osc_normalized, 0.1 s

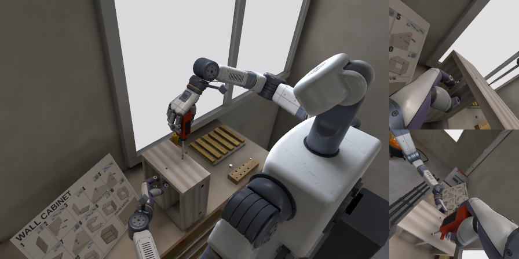R 481 51 424, 0 6 -100, 0 100 6, 36, tips 14 18 124, 20 68 126, 4 70 125, -13 62 122, -28 63 109. L 486 139 191, 0 -99 -17, -100 0 -1, 10, tips 15 -33 124, 24 -58 126, 7 -58 125, -10 -43 56, -22 -42 51. Base. Camera -71 545 1031, 54 -55 -64, -69 -73 4

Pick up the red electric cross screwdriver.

[0.004, 0.000, 0.006, 0.000, 0.000, 0.000, 0.56, 0.000, 0.000, 0.000, 0.000, 0.000, 0.000, 0.000, 0.000, 0.000, 0.000, 0.000, 0.000, 0.000, 0.000, 0.000, 0.000, 0.000, 0.000, 0.000, 0.000, 0.000, 1.00, 0.000, 0.000, 0.000, 0.000, 0.000, 0.000, 0.000, 0.000, 0.000, 0.000, 0.000, 0.000, 0.000, 0.000, 0.000, 0.000, 0.000, 0.000]
